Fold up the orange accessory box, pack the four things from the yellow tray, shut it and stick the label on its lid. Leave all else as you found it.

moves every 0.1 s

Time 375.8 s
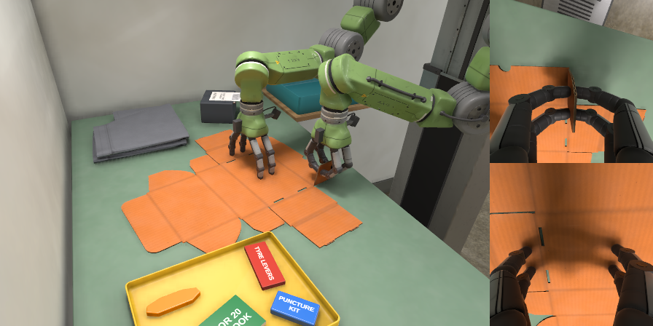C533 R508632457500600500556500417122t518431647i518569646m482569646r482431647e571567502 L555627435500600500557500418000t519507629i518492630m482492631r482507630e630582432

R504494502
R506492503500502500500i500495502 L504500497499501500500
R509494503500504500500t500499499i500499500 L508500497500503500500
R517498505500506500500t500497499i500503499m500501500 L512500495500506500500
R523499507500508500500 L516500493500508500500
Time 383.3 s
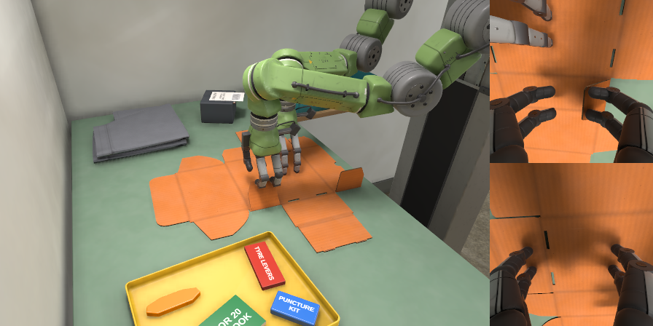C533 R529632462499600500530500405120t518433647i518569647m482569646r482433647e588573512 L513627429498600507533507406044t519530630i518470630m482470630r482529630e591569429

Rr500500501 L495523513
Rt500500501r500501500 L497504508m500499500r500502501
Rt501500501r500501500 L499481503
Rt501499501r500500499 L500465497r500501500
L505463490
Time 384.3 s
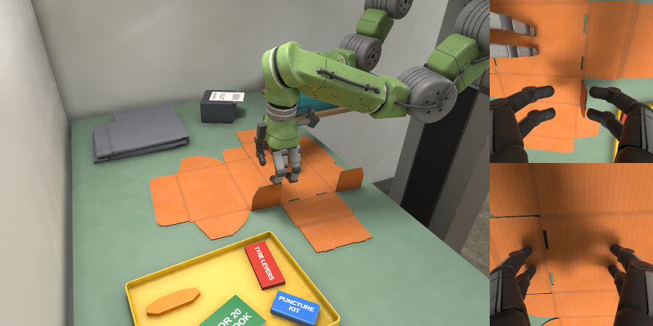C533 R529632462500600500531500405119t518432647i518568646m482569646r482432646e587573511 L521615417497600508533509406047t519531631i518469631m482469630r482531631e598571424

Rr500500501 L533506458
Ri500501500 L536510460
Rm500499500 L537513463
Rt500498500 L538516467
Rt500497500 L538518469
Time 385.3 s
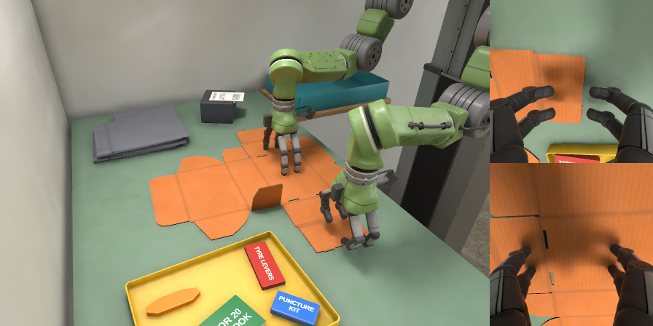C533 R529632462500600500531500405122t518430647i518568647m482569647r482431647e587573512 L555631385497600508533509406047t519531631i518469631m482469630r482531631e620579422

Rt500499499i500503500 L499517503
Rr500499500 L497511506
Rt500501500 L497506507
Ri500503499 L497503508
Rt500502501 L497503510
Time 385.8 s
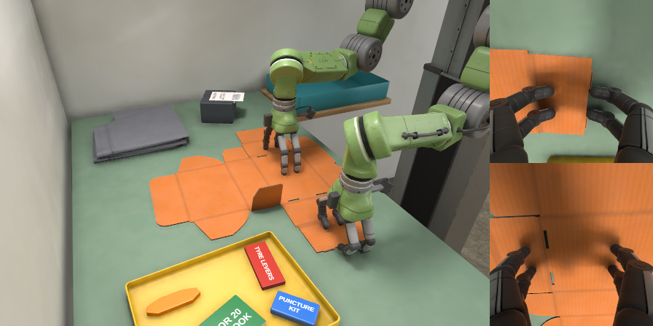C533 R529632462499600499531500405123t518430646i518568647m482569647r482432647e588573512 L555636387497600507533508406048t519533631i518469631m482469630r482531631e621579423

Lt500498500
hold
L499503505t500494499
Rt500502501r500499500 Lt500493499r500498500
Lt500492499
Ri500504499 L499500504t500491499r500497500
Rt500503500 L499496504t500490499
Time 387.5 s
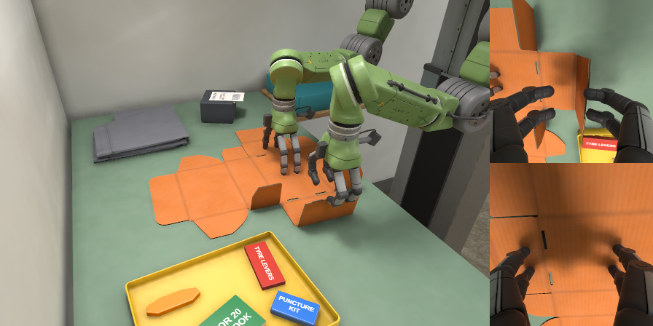C533 R528632462499600500530500405126t518430646i518572646m482569646r482430646e588573512 L550617401498600507533507406037t518522627i518469631m482469630r482531630e619577425

Rt500507502i500496501 L511500466505500502500t501501502
Rt500507502i500495501r500503501 L514512458506500502500t501508503
L511525466507500502500t500509503
Ri500495501 L506531480507500502500t500507502
Rt500508502m500499501 L501530497505500502500
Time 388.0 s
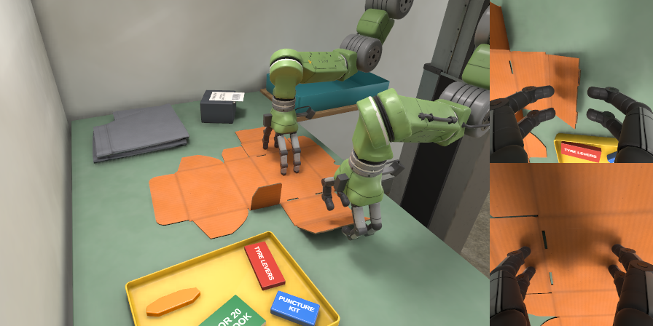C533 R528632462499600500530500405124t518430646i518570646m482569647r482431646e588573512 L555624386495598519532520407045t518530630i518469631m482469630r482531630e619577419

Rm500499501r500503502 L497524509504500502500
Ri500496502 L493512519
Rt500509503m500498501 L491500525
Ri500496501 L491491527
Ri500496501 L492488525
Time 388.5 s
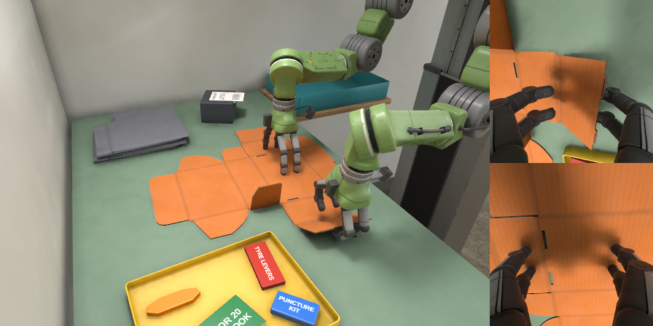C533 R528632462499600500530500405122t518431647i518569647m482569647r482431647e588573512 L552629395493597522532523408046t519531631i518469631m482469630r482531630e621579422

Rm500498500 L494492515
L497499508
L496507510506500502500
Rr500504501 L494510516512500504500
Rt500509502 L494499516511500504500r500500501
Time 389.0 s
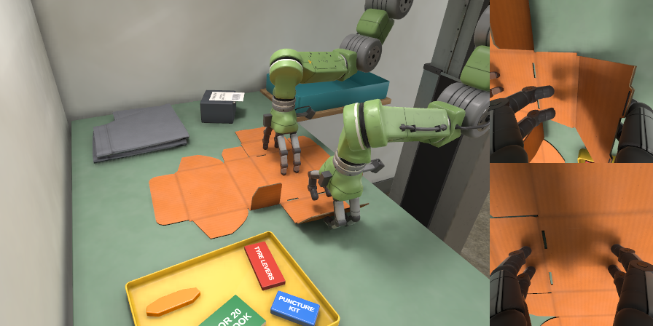C533 R528632462499600500530500405122t518431647i518569646m482569646r482431647e588573512 L550629401491596527531528409046t519531631i518469631m482469630r482531630e621579423

L495483513506500502500
Ri500496502r500504501 L496479512t500500499
L496482512t500499499
L496485512
Rr500504501 L496486512499500500500r500498499
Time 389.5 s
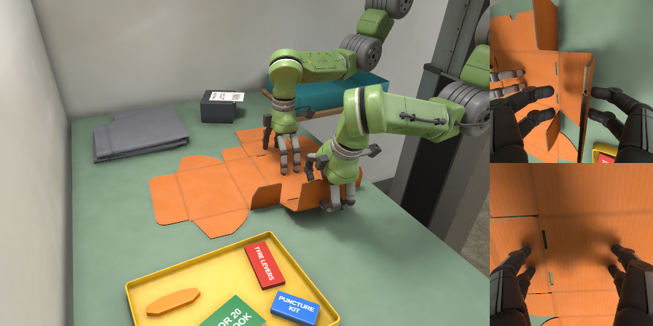C533 R528632462500600500530500405122t518431647i518569646m482569646r482431647e587573512 L547620408488593534530536412048t519533630i518469631m482469630r482532631e620578423

Rt500509502 L495489513497500499500t500497500
Rr500505501 L494490515495500498500r500498499
Rt501510502i500495502 L494491517493500497500
L494491519493500497500t499497500r500498500
L492492523491500497500
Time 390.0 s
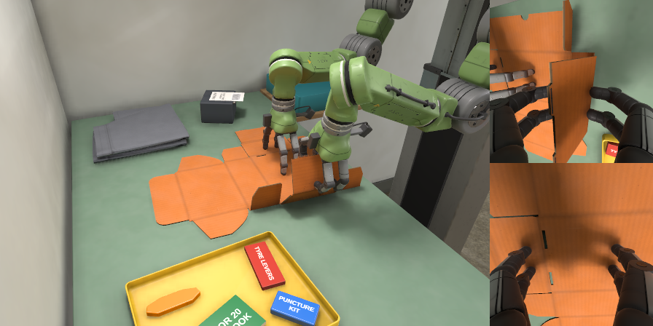C533 R528632462500600500530500405122t519431646i518569647m482569646r482431646e587573512 L545615415492597525532526409047t518531630i518469631m482469630r482531630e619577425

L491493526489500496500
Rm500497501 L494496519492500497500
L497499508t500499501r500500501
Rt500509502 Lr500501500
Ri500494502 Lt501500501r500501500
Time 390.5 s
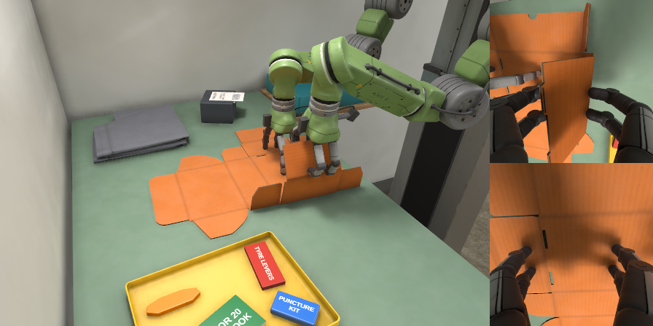C533 R528632463500600500531500405122t519431647i518570647m482569646r482432646e587573512 L542613423495599514532515407045t518530630i518469631m482469630r482530631e616576428

L501501497t500502502i500498501m500498501r500503501
Rr500504502 L505502483t500506509i500493509m500492509r500508509
Ri500494502 L511502468499500500500t501515516i500491514m500491514r500509514
Ri500493502 L514498457498500499500t502518514i500488512m500488512r500512512
Rm500497501 L515491454498500499500t502519507i500483507m500483507r500517507
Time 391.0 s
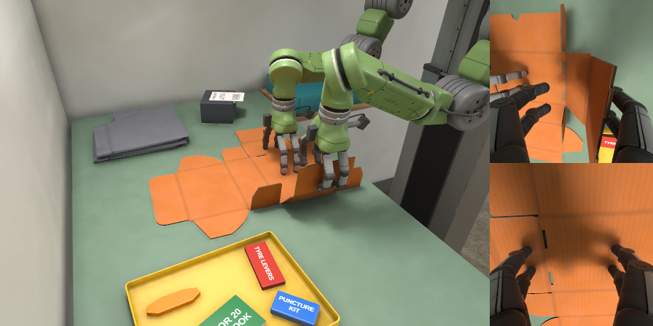C533 R528632462499600500531500405121t519432647i518569647m482569647r482431647e587573512 L547613411496599513532514406071t519545646i518458644m482458643r482542643e618576426

Rm500497501 L513477458497500499500t500514501i500481503m500481503r500519503
R503508502t500508501i500494501m500496501r500505501 L511466466496500499500t499516499i500481501m500480501r500520501
R503493500t500510500i500491500m500491500r500509500e502503501 L506465481492500497500t499513499i500485500m500485500r500515500e500464499
R505476499500499500500t500512500i500488500m500488500r500512500 L501473498489500496500
R507462507499498500500t500508500i500489500m500489500r500511500e500499499 L493485522491500497500e500480509
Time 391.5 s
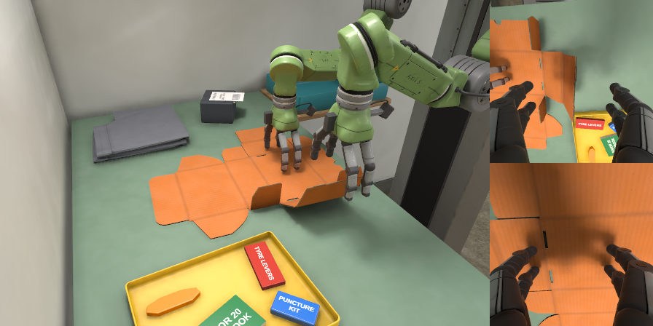C533 R529628462500600500531500405102t519442647i518560647m482560647r482440647e588574512 L551599397499600503533503406120t519568647i518432647m482432646r482568646e618563424

R515464521498498499500i500489500m500489500r500511500e502502503 L488495542e499487511
R520479536497499499500t500503500i500488500m500488500r500511500e506505508 L485500551e497491511
R524496547496500499500t500504500i500489498m500489499r500511499 L485504551e495495510
R526504552496500499500t500507500i500488493m500489493r500511494 L486512543e494503508
R525507550496500499500t500508500i500488487m500488488r500512489 L489521532
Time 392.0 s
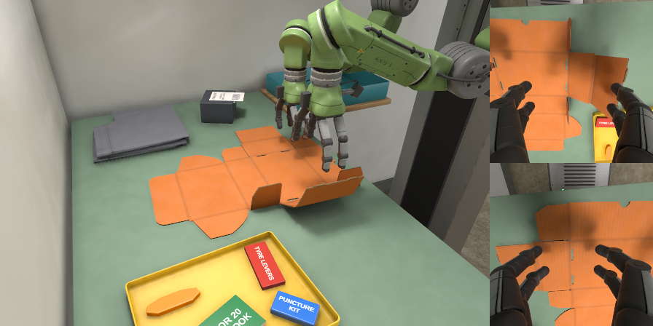C533 R539619480502600494533494406077t519449647i518542644m482543645r482457645e601577523 L543600420501600499533499406122t519569647i518431647m482431646r482569646e616559429

R521517539t500509497i500489487m500488486r500512486 L494529520
R517525525499500499500t500509493i500496493m500496493r500504493 L497534510
R510519511t500509490i500497496m500497495r500503494 L499536503
Rt500510487i500499498 L500535500
Rt500510495i500494498m500494498r500506498 L501532500
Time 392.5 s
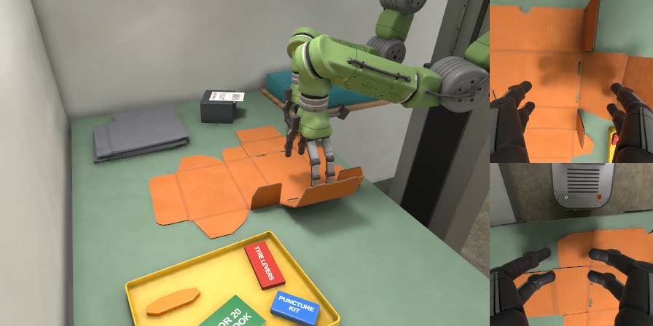C533 R546627492503600491533491406050t519465636i518531631m482531631r482468631e612578529 L541617425501600500533499406122t519569647i518431647m482431646r482569646e616568430

Rt500512500i500483493m500483493r500517493 L501527500
Rt500497502i500501500m500501500r500499500 L502521500
Rt500497496i500505501m500505501r500496501 L502517499
Rt500496496i500509503m500509503r500491503 L502514499
L502513498
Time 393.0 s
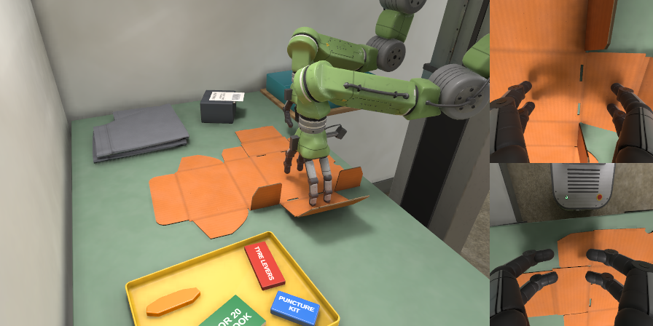C533 R546626492503600492533491406044t519469632i518529630m482529630r482471630e612578529 L541628425501600500533500406122t519569647i518431647m482431646r482569646e618571430

Rt500500498 L501511498
Rt500500499i500501500m500501500 L501510498
L501509499
L502509499t500500499
L502512498i500501500
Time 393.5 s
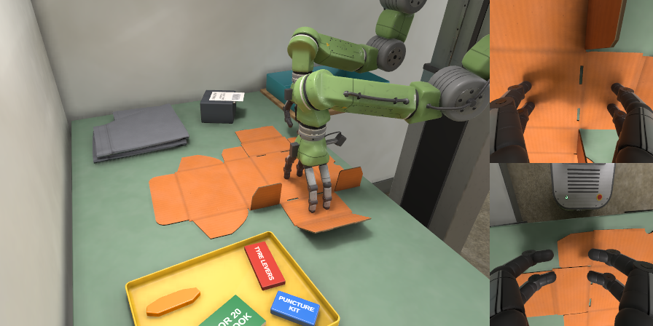C533 R546626492503600492533491406046t519469631i518531631m482531631r482469631e612578529 L541632425500600500533500406122t519569646i518431646m482431646r482569646e618572430

R500500500 L503515498t499500500
L503516498r500500501
Lm500501501
Lt499499501
Li500502501
hold
Li500502502
R497501498
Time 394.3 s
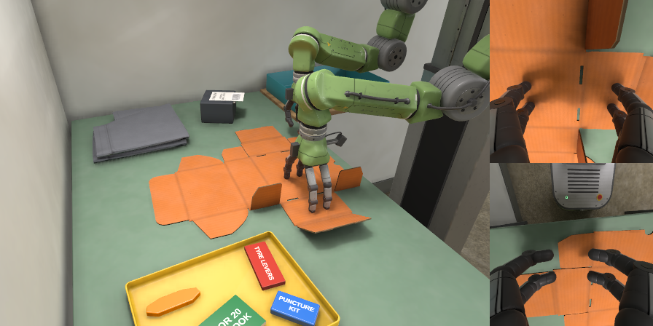C533 R546626492502600492533491406046t519469631i518531631m482531631r482469631e612578529 L541632425499600500533500406123t519569646i518431646m482431646r482569647e618572430

R496501497 Lr500499501
Lt499498501
hold
hold
R496513500 Li500503501
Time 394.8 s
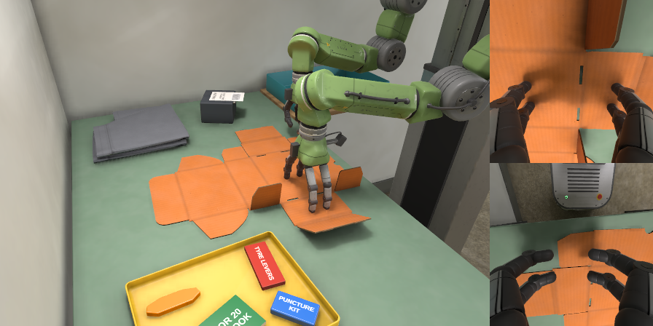C533 R546626492502600492533491406046t519469631i518531631m482531631r482469631e612578529 L541632425499600500533500406123t519569647i518431647m482431647r482569647e618572430

R495525500
R496525498 Lr500499500
R497517496500501500500 Lt498498500
R499511495
R500506493 Lt498498501
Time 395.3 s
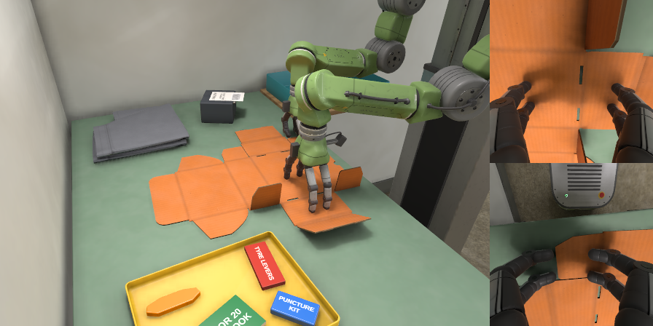C533 R545636491502600492532491406046t519469630i518531631m482531631r482469630e612580529 L541632425499600500533500406123t518569646i518430646m482431647r482569646e618572430

R502504490 Lm500502500
R502504490 Li500504502
R502504492
Rt500504501
Rt500505500r500504500 Lt499497501m500501501
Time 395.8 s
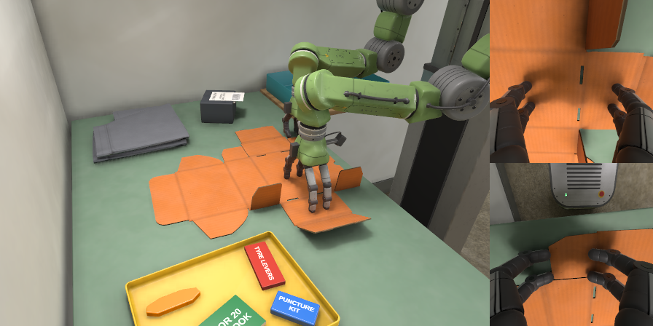C533 R545636489502600493532493406050t519465631i518531631m482531631r482465630e611580529 L541632425500600500533500406123t518570646i518431647m482432647r482570646e617572430

Rt500506500r500505500 Lt499496501r500498501
R501504495t500507500r500506500
R500501495t500508500
R500497496t499509500r500507500 Li500504501
R500494495r500507500 Lt499496502r500498501
R500491494t500509498r500507499
R500486492t500510497 Lt499495502
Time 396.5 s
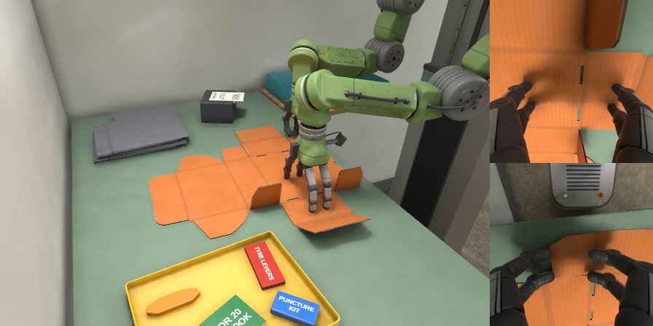C533 R546634489502600492532492406049t518466633i518531631m482531631r482467632e611580529 L541632425499600500533500405123t518570646i518431647m482432647r482569646e618572430

R501483489r500508498 Lr500497501
R503481485t500511496
R504480481 Lm500500501
R506482475r500508498 Lm500500501
R508486471t501511497 Lt500494501m500499500
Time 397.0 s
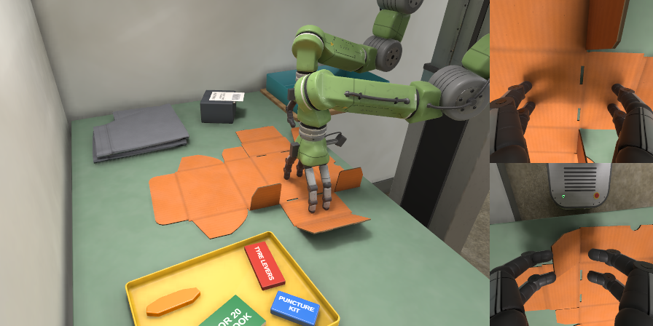C533 R547623484501600493532492405046t518469630i518531631m482531631r482470629e609578528 L541632424499600500533500405123t518570647i518431647m482432647r482569646e618572430

R509493467 Lt500493502m500500499
R510501465r500501502
R509508467t500500501r500497503 L503516499m500501500r500497501
R509513469t500497502r500494504 Lt501494502
R508519473t500495503r500492505
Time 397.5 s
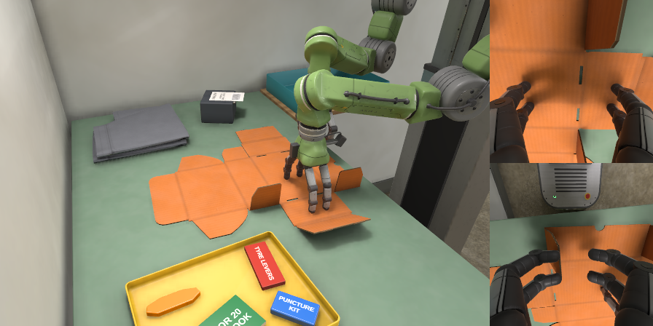C533 R553622468502600493532492406037t519477628i518531631m482531631r482477628e603579525 L541632424500600499533500405123t518569647i518430646m482430646r482568647e617572430

R507524477t500494503r500491505 Li500506502
R505527482t500494502r500495501 Lm500502501
R503523486t500495501 L503516499500499499500
R502504491r500498499
R500480496r500499499 Li500506503
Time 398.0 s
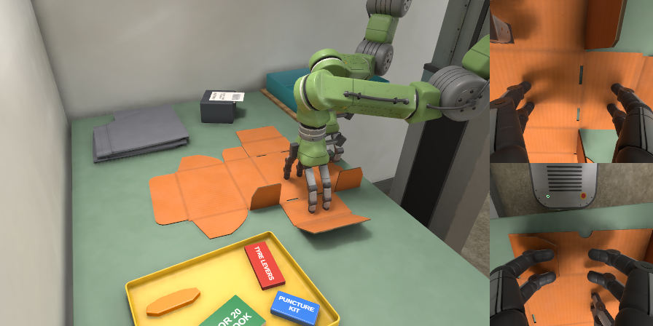C533 R556632460503600492532492406045t519469631i518531631m482531631r482469631e602580523 L541632424500600500532500405123t518569647i518430646m482431646r482569647e617572430

R497466502 Li500507503m500502502
R493463510
R484470522r500501500 Lt501494501r500498501
R475480534501500499500
R469491541
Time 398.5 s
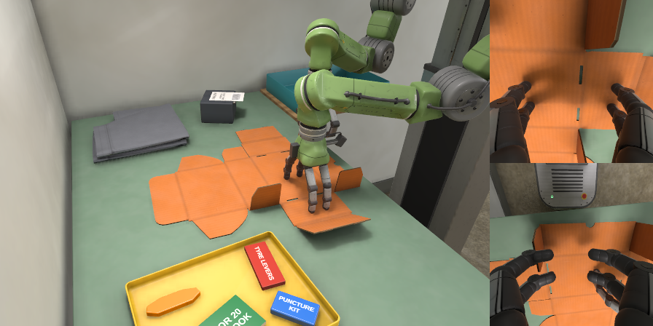C533 R551616468503600491532491406046t519469631i518531631m482531631r482469631e601578523 L541632424499600500532500405123t518569646i518430647m482431647r482569647e617572430

R465498541
R458501533 Li500508502
R451502522 Lm500502500
R445502509
R443502500 Lt500493502m500502500
